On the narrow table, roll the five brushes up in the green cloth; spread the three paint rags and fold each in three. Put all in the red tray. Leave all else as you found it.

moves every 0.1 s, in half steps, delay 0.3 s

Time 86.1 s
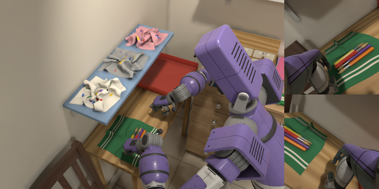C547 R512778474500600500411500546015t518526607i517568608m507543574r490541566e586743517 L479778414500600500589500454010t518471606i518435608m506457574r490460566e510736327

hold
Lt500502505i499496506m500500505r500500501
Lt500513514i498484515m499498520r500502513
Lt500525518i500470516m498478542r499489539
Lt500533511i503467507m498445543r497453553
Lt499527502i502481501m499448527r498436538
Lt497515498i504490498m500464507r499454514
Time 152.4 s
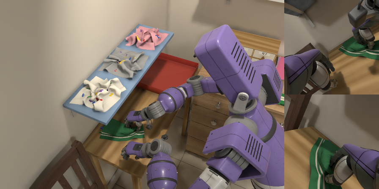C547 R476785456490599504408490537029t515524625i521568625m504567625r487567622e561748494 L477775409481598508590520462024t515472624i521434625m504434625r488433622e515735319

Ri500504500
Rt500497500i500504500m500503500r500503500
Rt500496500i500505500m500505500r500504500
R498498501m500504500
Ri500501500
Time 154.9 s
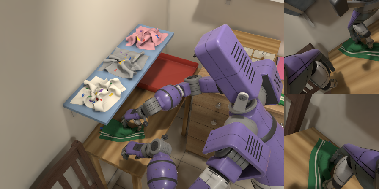C547 R475780453499600500407499538060t515509624i521584625m504584625r487584622e557744492 L477775409481598508590520462024t515472624i521434625m504434625r488433622e515735319

hold
hold
R501500502
hold
R506492504503500505500
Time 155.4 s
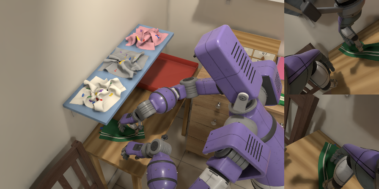C547 R472778445505600498408505538060t515509624i521584625m504584625r487584622e550741484 L477775409481598508590520462024t515472624i521434625m504434625r488433622e515735319

R511482508505500513500
R514480511506500517500
R518482513506500517500
R526486525506502513500
R533492539503504505500
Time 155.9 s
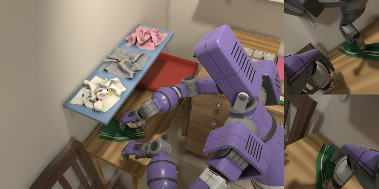C547 R473776446498600500407498538060t515509624i521584625m504584625r487584622e552741487 L477775409481598508590520462024t515472624i521434625m504434625r488433622e515735319

R540494549502504504500e535502547
R542494553502504504500e541500551
R547496557502504504500e548500552
R548496559502504504500e552500550
R553496565502506504500e559500551
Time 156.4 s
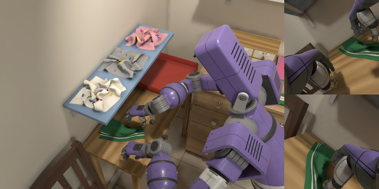C547 R480773455490599504409489539060t515509624i521584625m504584625r487584622e560743496 L477775409481598508590520462024t515472624i521434625m504434625r488433622e515735319

R555496569502506504500e565496553
R556498570502504504500e571492552
R555498569501504502500e575488547
R536498545
R513500516
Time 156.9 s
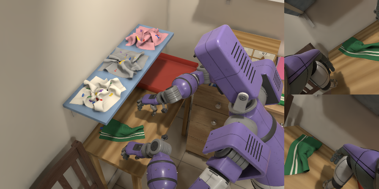C547 R496771474485599507412484544060t515509624i521584625m504584625r487584622e576743511 L477775409481598508590520462024t515472624i521434625m504434625r488433622e515735319

R500502500502500499500
hold
hold
R481504480497514499500t500501500i500499500r500499500 L501498493500502500500
R464508460496526496500t500502500i500498500m500497500r500498500 L499498485
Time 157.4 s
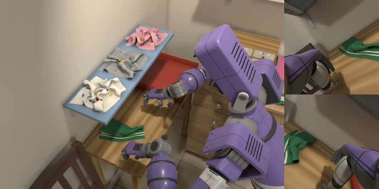C547 R502771482485599508412483545060t515509624i521584625m504584625r487584622e586741518 L477775409481598508590520462024t515472624i521434625m504434625r488433622e515735319

R459510449496530496500t500504500i500497500m500499500 L497498481500502500500
R460510453496530496500t500502500m500498500r500498500 L497498481500504500500
R462510456496530496500t500502500e431508438 L500498482
R465512457496530496500t500507500i500496500m500497500r500498500e438504439 L499498485500502500500
R466514459496530496500t500501500i500499500m501500500e445504436 L499498485500504500500
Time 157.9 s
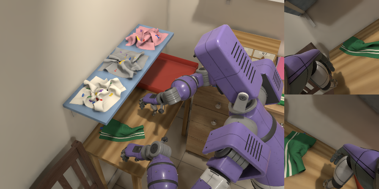C547 R495773473489599507422487561055t515512624i521582625m504583625r487583622e575745509 L477774406481598508589520460024t515472624i521434625m504434625r488433622e517732317

R468512463496530496500t500505500i500497500m500498500r500497500 L499498485
R472512467496530496500t499500500i500499500m500498500 L500498487500502500500
R474514471494530496500t500503500i500498500m500499500r500497500 L499498489500504500500
R478516473494530496500t500508499i500495500m500497500 L499498489
R481516476496528496500t500501500i500499500m500499500 L500500491502502499500
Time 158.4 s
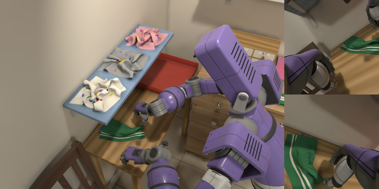C547 R487776463495600505440493579049t515516625i521579625m504581625r487580622e558747491 L477774402481598508588521458024t515472624i521434625m504434625r488433622e519727312

R488518486498518496500t500497500m500498500 L500500496
R496522496
R501526502
R501526502
R500528500
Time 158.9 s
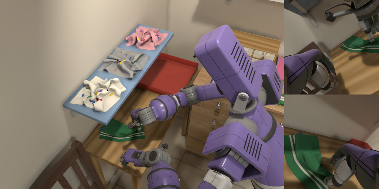C547 R481781456500600502462498592044t515518624i521576625m504578625r487577622e551747477 L477774399482598510587520456024t515472624i521434625m504434625r488433622e521723309

R500528500
R500516500
hold
hold
hold
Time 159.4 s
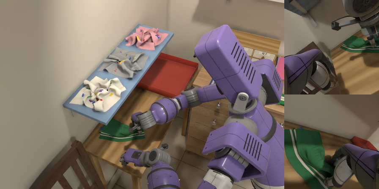C547 R481788457500600502461498592045t515517624i521577625m504577625r487577622e553750476 L477774399482598510587520456024t515472624i521434625m504434625r488433622e521723309

Rt500505500i500495500m500495500r500494500
hold
Ri500496500m500495500r500494500
Rt500504500i500496500m500495500r500494500
Rt500504500i500496500m500495500r500494500
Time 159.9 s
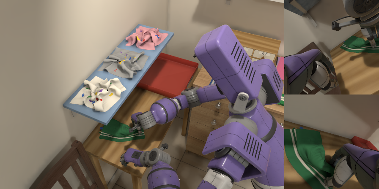C547 R481788457500600502461498592044t515517624i521576625m504576625r487576622e553750476 L477774399482598510587521456024t515472624i521434625m504434625r488433622e521723309

Rt500504500i500496500m500495500r500494500
Rt500505500i500496500m500495500r500494500
Rt500505500i500496500m500495500r500494500
Rt500505500i500496500m500495500r500494500
Rt500506500i501496500m500495500r500494500
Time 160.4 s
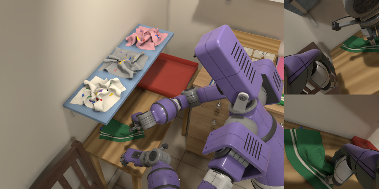C547 R481788456500600502461498592030t515523624i521568625m504567625r487565622e553750476 L477774399482598510587521456024t515472624i521434625m504434625r488433622e521724309

Rt500506500i501495500m500495500r500494500
Rt500506500i500495500m500495500r500494499
Rt500506500i500495500m500495500r500494499
Rt500506500i500495500m500495500r500494500
Rt501507500i500495500m500494500r500495500
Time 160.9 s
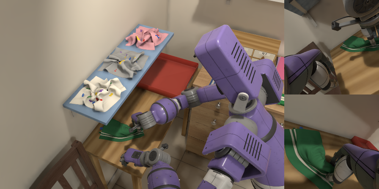C547 R481788456500600502461498592015t515529625i521561625m504559625r487555622e553750476 L477774399482598510587521456024t515472624i521434625m504434625r488433622e521724309

Rt501507500i500495500m500494500
Rt501508500i500494500m500494500
Rt500504499i500494499m500494499
Ri500493498
Rt501512497i499495498
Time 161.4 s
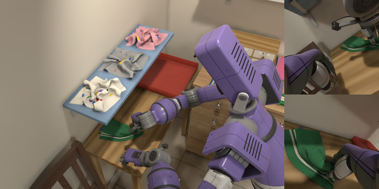C547 R481788456500600502461498592003t515535626i521554626m504552626r487547622e553750476 L477774399482598510587521456024t515472624i521434625m504434625r488433622e521723309

Rt501517496i499494498m501495497
Rt502520494i499493497m501494496
Ri499492497
hold
hold
R511498495501492502500
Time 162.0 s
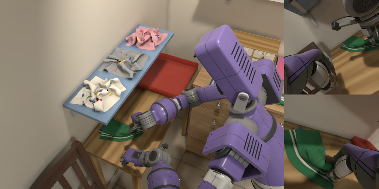C547 R481788456500600502461498592000t514536626i522551626m504551627r487547621e553750476 L477774399482598510587521456024t515472624i521434625m504434625r488433622e521724309

R522492491504484503500e512504523
R531492486504482503500e516504528
R535496485503480501500
R538500483502480499500 L500500500
R541500484503480501500
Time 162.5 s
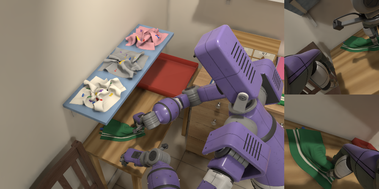C547 R484787455498600503454496589000t515537626i521552626m504552627r487547621e554751478 L477774399482598510587521456024t515472624i521434625m504434625r488433622e521723309

R539498485501480502500
R539500485500478500500
R536500486502480499500
R531500491503482501500
R526500503501484502500
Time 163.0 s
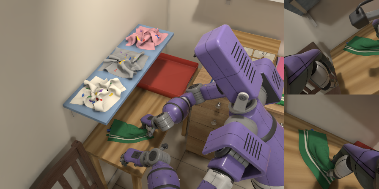C547 R495786451496600504438494578000t515537626i521552626m504552627r487547621e560754485 L477774399482598510587520456024t515472624i521434625m504434625r488433622e521723309

R521500514500486500500
R519500520499488498500e520492535
R519500524499488498500
R519498529500488500500
R521500528500490500500
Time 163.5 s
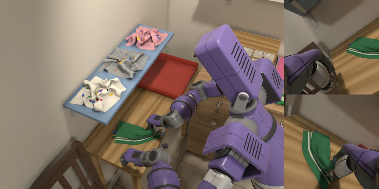C547 R502786451494600505427493568000t515537626i521552626m504552627r487547621e566755491 L477773399482598510587521456024t515472624i521434625m504434625r488433622e521723309

R521500528500490500500
R517500529500488500500
R512500532500490500500
R507500537499492498500
R503500537499494498500e523482533
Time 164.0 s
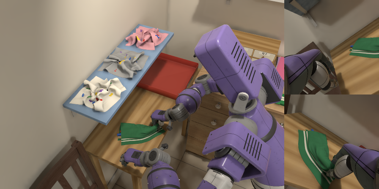C547 R508786458494600504420493560000t515537626i521552626m504552627r487547621e574753501 L477774399482598510587521456024t515472624i521434625m504434625r488433622e521723309

R498500537500494500500e522480531
R497500538500492500500
R497500539500492500500
R497500542500494500500
R495500543499494498500
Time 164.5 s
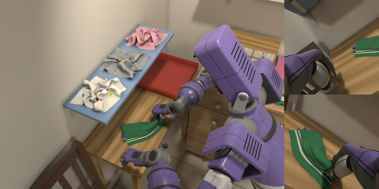C547 R509786468495600503415494553000t515537626i521552626m504552627r487547621e582749510 L477773399482598510587521456024t515472624i521434625m504434625r488433622e521723309

R492500542499492498500
R493498539500492500500
R496498524
hold
hold
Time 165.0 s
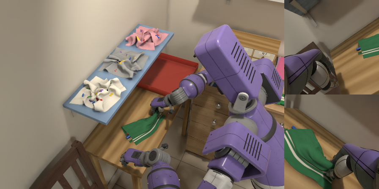C547 R508786479496600502412495547000t515537626i521552626m504552627r487547621e589745517 L477774399482598510587521456024t515472624i521434625m504434625r488433622e521723309

hold
R505502511
R510502524
R513500529
R514500527e523484515
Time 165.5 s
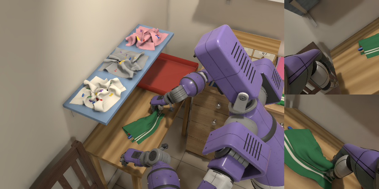C547 R508786482495600502411495545000t515537626i521552626m504552627r487547621e590744518 L477774399482598510587520456024t515472624i521434625m504434625r488433622e521723309

R513500525
R510500529
R506500530500498500500
R502500530
R497502530500498500500
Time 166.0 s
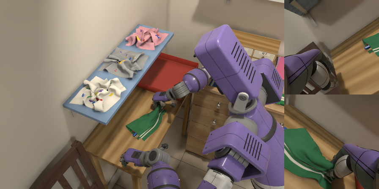C547 R511786489495600502411495546000t515537626i521552626m504552627r487547621e597741521 L477773399482598510587521456024t515472624i521434625m504434625r488433622e521723309

R495502530500496500500
R494500532500496500500
R494500532500496500500
R492500533
R491500531500498500500
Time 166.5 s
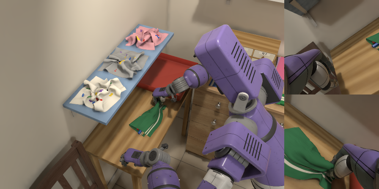C547 R511787497495600502410495543000t515537626i521552626m504552627r487547621e601738524 L477774399482598510587520456024t515472624i521434625m504434625r488433622e521723309

R492500520
hold
hold
hold
Rt501516495i499493497m500494497r500501500
